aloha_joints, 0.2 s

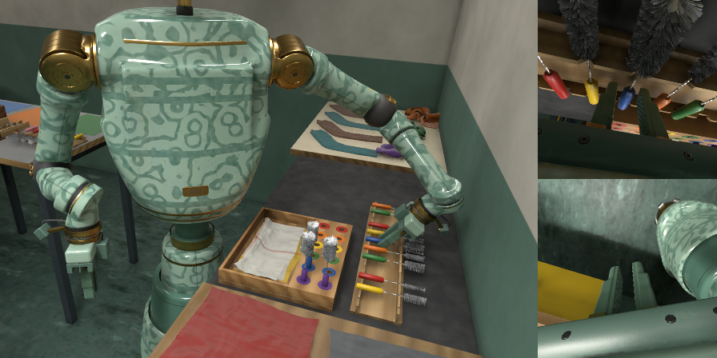R joints -19 20 -13 134 147 122 75, 247 -237 46, 13 -1 -99, -99 9 -13, 15. L joints -17 65 -4 76 129 -107 70, 189 504 31, -33 -49 -81, 83 -55 0, 26. Torso joints 406. Base. Camera 987 -77 646, -86 26 -43, 27 96 5
[-0.295, 1.135, -0.067, 1.319, 2.257, -1.870, 1.230, 0.23, -0.336, 0.344, -0.219, 2.331, 2.563, 2.136, 1.313, 0.14, 0.406, 0.000, 0.000, 0.000]

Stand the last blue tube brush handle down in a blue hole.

[-0.287, 1.128, -0.073, 1.312, 2.248, -1.868, 1.226, 0.23, -0.336, 0.344, -0.219, 2.331, 2.563, 2.135, 1.313, 0.14, 0.406, 0.000, 0.000, -0.001]
